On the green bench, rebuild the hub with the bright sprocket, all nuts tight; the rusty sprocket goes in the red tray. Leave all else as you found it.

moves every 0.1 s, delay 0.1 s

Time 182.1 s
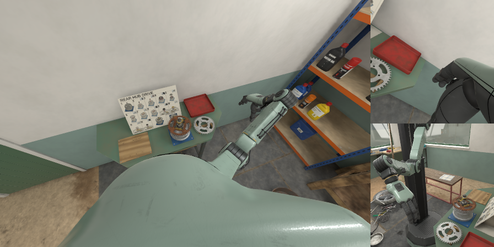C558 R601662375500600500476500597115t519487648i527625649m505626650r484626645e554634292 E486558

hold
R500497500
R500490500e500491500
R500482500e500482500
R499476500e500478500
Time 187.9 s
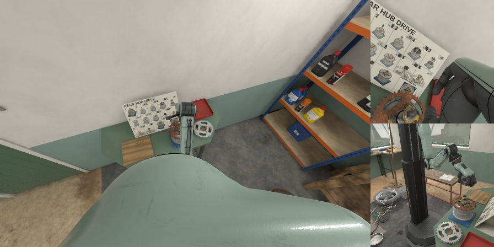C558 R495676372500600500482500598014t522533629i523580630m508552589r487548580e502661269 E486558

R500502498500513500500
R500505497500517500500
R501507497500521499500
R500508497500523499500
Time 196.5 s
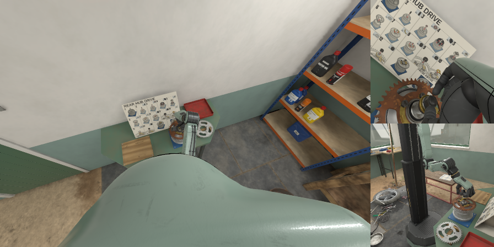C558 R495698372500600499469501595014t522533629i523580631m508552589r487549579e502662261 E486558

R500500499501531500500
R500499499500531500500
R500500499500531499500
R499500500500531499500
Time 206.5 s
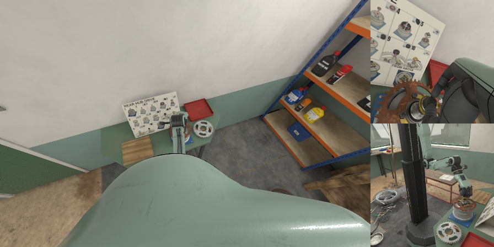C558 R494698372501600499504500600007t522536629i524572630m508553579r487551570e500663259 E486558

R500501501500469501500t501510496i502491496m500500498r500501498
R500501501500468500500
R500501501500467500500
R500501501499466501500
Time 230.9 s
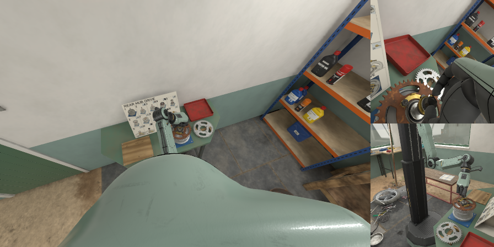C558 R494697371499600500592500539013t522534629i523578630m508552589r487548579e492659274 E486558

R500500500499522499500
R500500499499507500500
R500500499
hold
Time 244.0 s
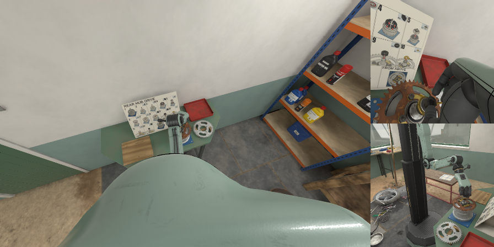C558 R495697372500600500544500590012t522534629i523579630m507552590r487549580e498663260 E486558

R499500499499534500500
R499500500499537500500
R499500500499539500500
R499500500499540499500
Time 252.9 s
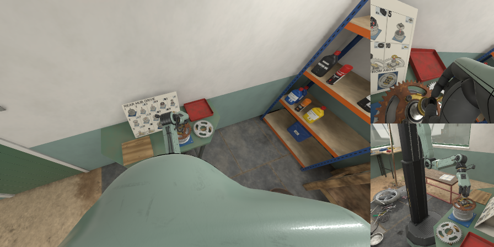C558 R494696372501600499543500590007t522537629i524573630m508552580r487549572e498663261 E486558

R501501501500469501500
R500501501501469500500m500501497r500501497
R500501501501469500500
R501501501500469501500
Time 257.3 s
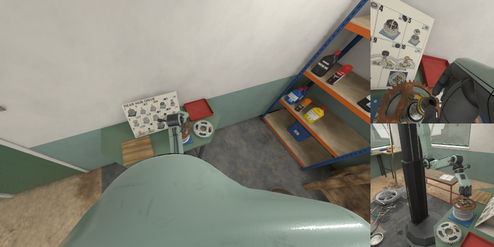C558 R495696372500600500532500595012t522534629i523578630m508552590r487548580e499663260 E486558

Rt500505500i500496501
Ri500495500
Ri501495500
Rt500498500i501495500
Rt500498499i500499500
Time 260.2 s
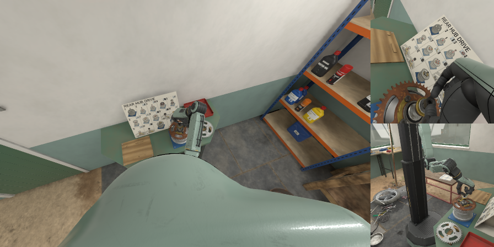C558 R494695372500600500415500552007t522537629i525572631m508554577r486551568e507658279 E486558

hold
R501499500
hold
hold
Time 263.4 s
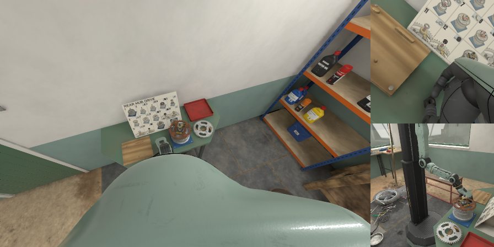C558 R457746345500600500460500591007t522537629i525572631m508554577r486551568e501664242 E486558

Rt500503499i500498499
Rt500499500i501500500m500500501
Ri501501500m500500501
Rt500499500
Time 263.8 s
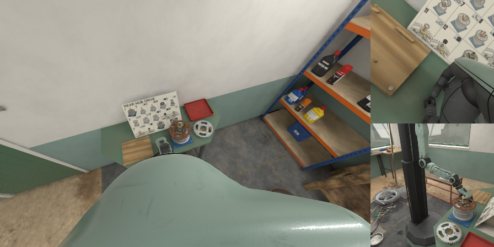C558 R457746345500600500460500591008t522536629i525572631m508554577r486551568e501664242 E486558

Rt500498500i499502500r500500501
Rt500495500i499506500m500499506r500498505
Rt500496500i499507500m500500507r500499506
Rt500499500m500500507r500499507
Rm500500506r500499506
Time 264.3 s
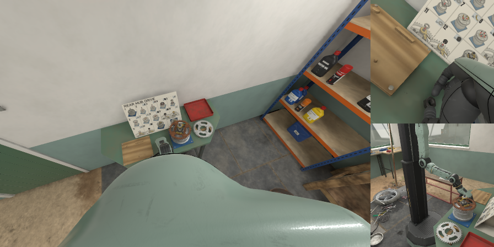C558 R457746345500600500460500591015t522532629i524579631m508553583r487550573e501664242 E486558

Ri499500499m500499505r500498505
R500499500r500499503
R500498500
R500495500
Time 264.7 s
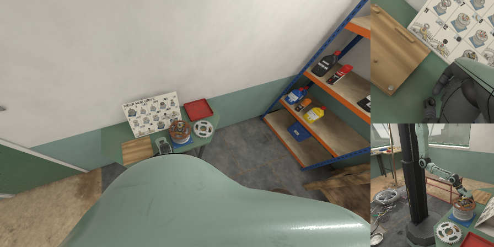C558 R457745345500600500460500591014t522533629i523580630m508552589r487548579e501664242 E486558

R500492500
R500486501
R500480501
R500471503500501499500
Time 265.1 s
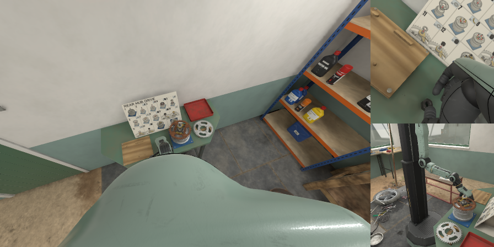C558 R457740346500600500460500591014t522533629i523580630m508552589r487548579e502664241 E486558

R501463506m499500501
R504457510500501500500
R509454513500502500500
R518454517500503500500
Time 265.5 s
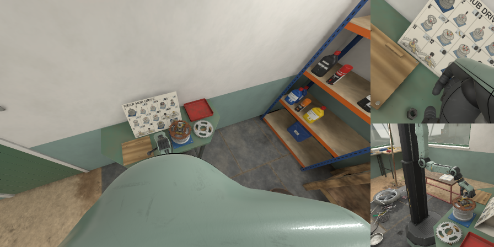C558 R458723349500600500461500592014t522533629i523580630m508552590r487548579e501664241 E486558

R526457520500503500500
R531461523500503500500
R535465524499504499500
R536469524499504499500
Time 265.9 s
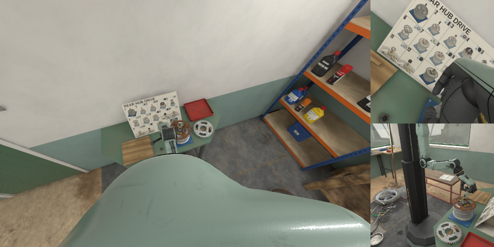C558 R470705358500600501466499594014t522533629i523580630m507552590r487548579e500664249 E486558

R536473523500504500500
R534478520500504500500
R530483517500503499500
R525488514500502499500
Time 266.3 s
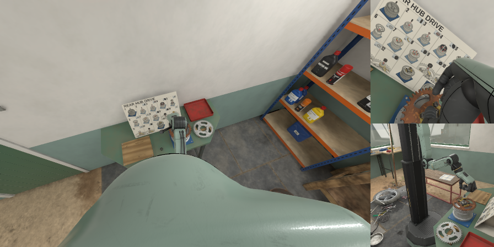C558 R485694367500600500472500596014t522533629i523580630m507552590r487548579e500663258 E486558

R521493511500502500500
R515500508500502500500
R510505505
R505507502
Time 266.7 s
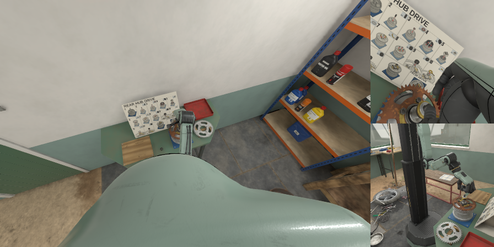C558 R493692371500600500474500597014t522533629i523580630m507552590r487548579e502662262 E486558

R501506501
hold
hold
hold
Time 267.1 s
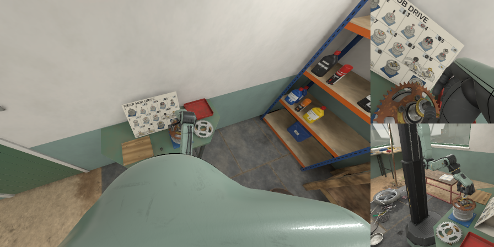C558 R494694372500600500474500597014t522533629i523580630m507552590r487548579e502662262 E486558

R500506499
R500511499
R500513500
R500511500
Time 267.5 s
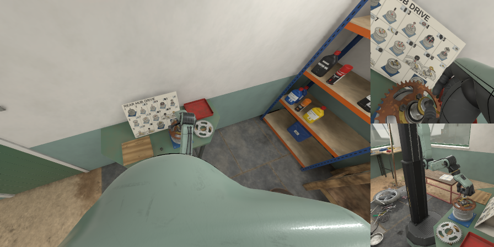C558 R494697372500600500474500597014t522533629i523580630m507552590r487548579e502663261 E486558

R500509500
R500506500
R500504500
R500503500
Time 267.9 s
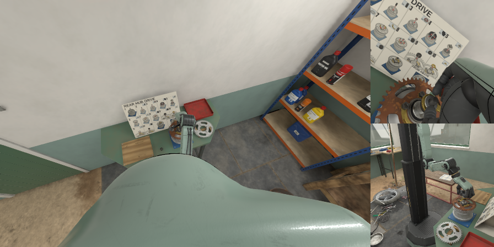C558 R494701372500600500474500597014t522533629i523580630m507552590r487548579e502663260 E486558

hold
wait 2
R500500500t500503500i500497501
Rt500505500i501496501
Ri501495500
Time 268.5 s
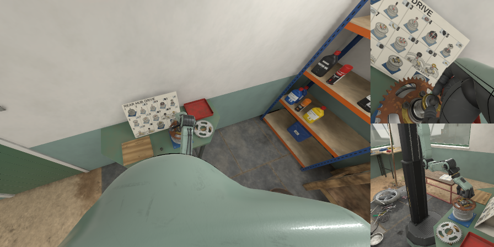C558 R494701372500600500474500597011t522535629i523578631m507552590r487548579e502663260 E486558

R500500500t500499500i501495500
R500498500t500501499i500498499m500500499
R500496500t501503497i500497498m501500496r500500497
R500493500
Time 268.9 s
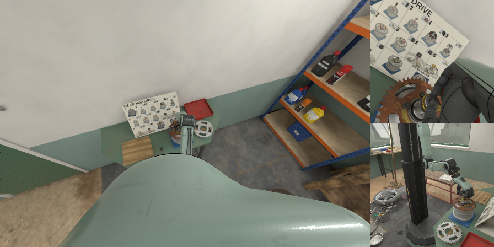C558 R494700372500600500474500597011t522534629i524577631m508552588r487548579e502663260 E486558

R500492500t501505498i501496498m500500496r500500496
R500491500t500503499i501496499m500500496r500500497
R500491500m500500496r500500497
R499490500i500497499r500501498
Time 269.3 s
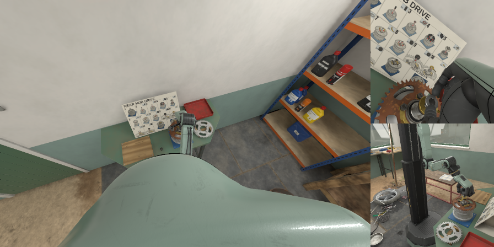C558 R494696372500600500474500597011t522535629i524577631m508552583r487549574e502663261 E486558

R497489500
R490492499500501500500
R482497497
R472504496
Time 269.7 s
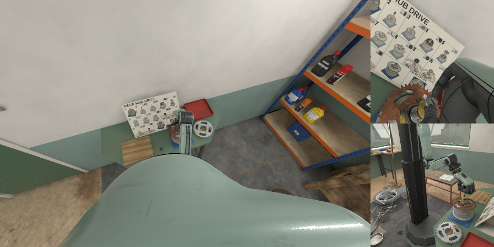C558 R490693371500600500475500597011t522535629i523577631m508552582r487549573e501663261 E486558

R464511495
R458520493
R456527492500501500500
R457532492
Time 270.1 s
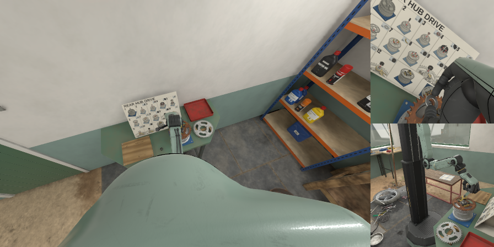C558 R472701368501600500476500597011t522535629i523577631m508552582r487549573e498663258 E486558

R459536492i501496498
R463540492501501500500m500501499r500501499
R467542492501502501500t501504499i501495498m500501498r500501498
R471543492m500501498r500501498
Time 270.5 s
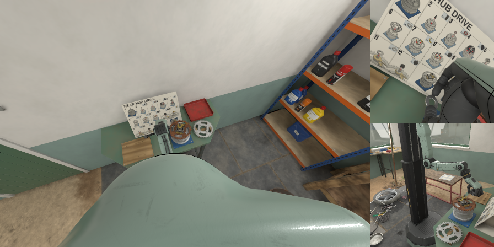C558 R456718365501600500478500597012t522534629i524577631m508553581r487550572e496663256 E486558

R475544493500501501500m500500498r500500498
R481541494t500505498
R486537496500501500500m500500499r500500499
R491532497500502501500
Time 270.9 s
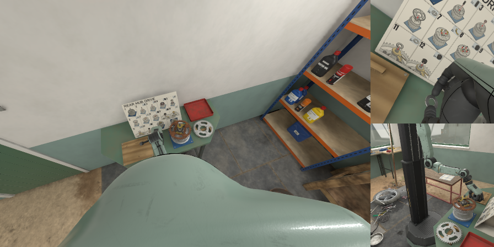C558 R446737362501600499479501598012t522534629i524577631m508553579r487550570e494663258 E486558

R494526497
R497520498
R499514500501500500500
R500510500t501504498
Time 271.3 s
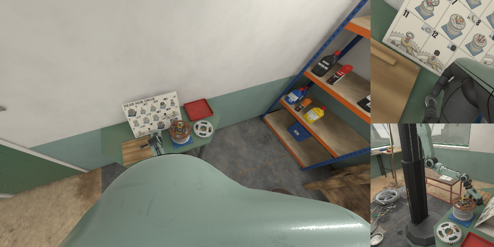C558 R445746362500600500480500598012t522534629i524577631m508553578r487551570e492662260 E486558

R500507500t501503499i500497499m500500501r500500501
Rm500500502r500500502
Rm500500503r500499502
Rr500499502
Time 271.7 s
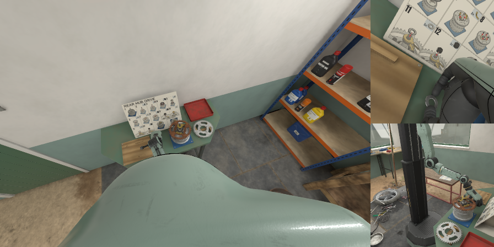C558 R445748362500600500480500598012t523534629i523576631m508553580r487550571e492662260 E486558

hold
Rt500503499i500498499
Rt500501500i500499500
Rt500499500i500501500r500500499
hold
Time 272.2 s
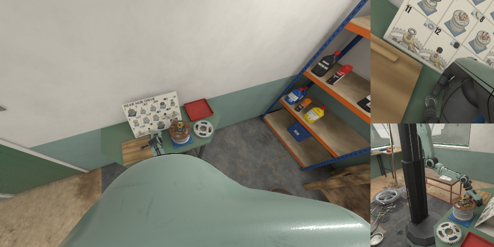C558 R445748362500600500480500598012t522534629i523576631m508553581r487550572e492662260 E486558

Rt500498500i500502500
hold
Rt500497500i499504500
Rt500494500i499509500m500499502r500500502
Rt500493501i499512500m500499505r500499505
Rt500496500i499511500m500499506r500499506
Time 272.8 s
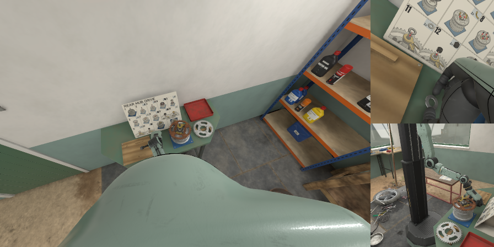C558 R445748362500600500480500598021t522528629i523583630m508553583r487549573e492662260 E486558

Rt500498499i499507500m500500505r500499505
Rr500500503
Ri500501500
R500500500i500499500m500500501r500500501
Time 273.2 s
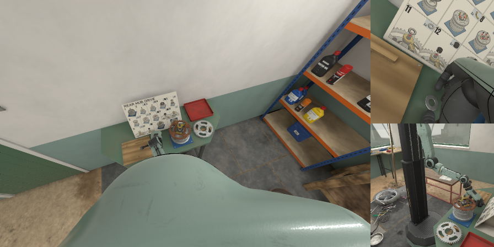C558 R445748362500600500480500598028t522525629i522592630m508552589r487548579e492662260 E486558

R500499500i500498500
R500495500i500497500
R500491500i500497500
R501486500i500497500
R503480501
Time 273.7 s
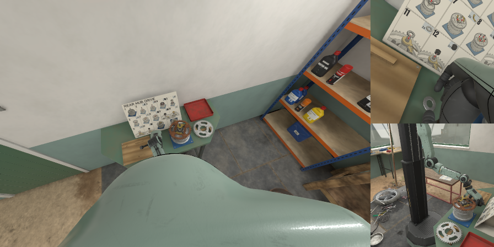C558 R445744361500600500480500598026t522525629i522588630m508552589r487548580e493663259 E486558

R507471503500499500500
R511463505
R517457506500499500500
R523454507500498500500
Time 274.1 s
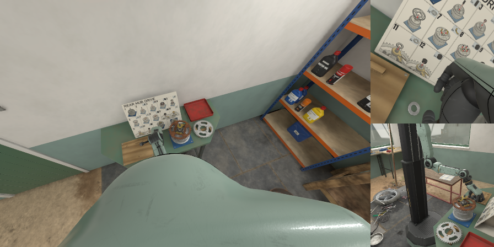C558 R450728363500600501479499598026t522525629i522587630m508552589r487548580e495663256 E486558

R528454507499498499500
R533456508499498499500
R537459509
R541463508
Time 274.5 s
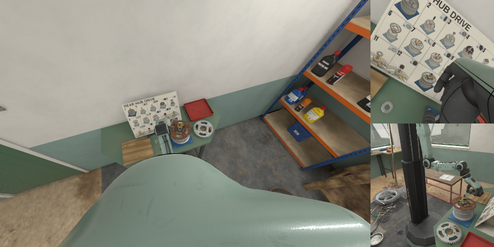C558 R464709367500600501476499597026t522525629i522587630m508552589r487548580e497663256 E486558

R542468508
R542472508499499500500
R539477507
R535482506
